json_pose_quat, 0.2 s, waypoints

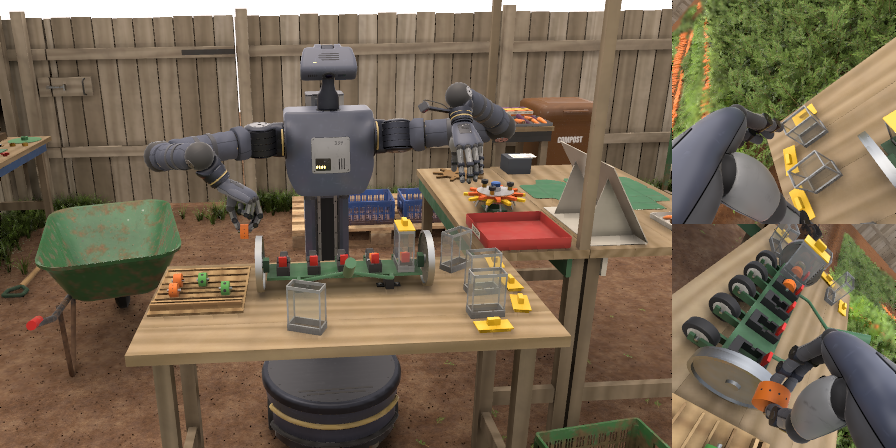R 481 -267 198, 0 0 -100, 3 100 0, 17, tips 15 29 124, 23 61 125, 7 61 125, -10 42 56, -22 42 51. L 466 320 315, 0 1 -100, -100 4 0, 96, tips 15 12 123, 21 -106 124, 4 -106 125, -13 -107 122, -28 -104 102. Base. Camera 2091 -179 750, -94 9 -33, 10 99 -1
{"right": {"position": [0.481, -0.267, 0.198], "rotation": [0.002, 0.015, 1.000, -0.001], "gripper": 0.017, "thumb": [0.015, 0.029, 0.124], "index": [0.023, 0.061, 0.125], "middle": [0.007, 0.061, 0.125], "ring": [-0.010, 0.042, 0.056], "little": [-0.022, 0.042, 0.051]}, "left": {"position": [0.466, 0.320, 0.315], "rotation": [0.002, -0.694, 0.719, 0.002], "gripper": 0.096, "thumb": [0.015, 0.012, 0.123], "index": [0.021, -0.106, 0.124], "middle": [0.004, -0.106, 0.125], "ring": [-0.013, -0.107, 0.122], "little": [-0.028, -0.104, 0.102]}, "base": [0.000, 0.000, 0.000]}

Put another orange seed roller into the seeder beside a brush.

{"right": {"position": [0.479, -0.220, 0.208], "rotation": [0.002, 0.015, 1.000, 0.000], "gripper": 0.002, "thumb": [0.017, 0.045, 0.119], "index": [0.022, 0.052, 0.123], "middle": [0.006, 0.052, 0.122], "ring": [-0.011, 0.042, 0.056]}, "left": {"position": [0.466, 0.321, 0.315]}}
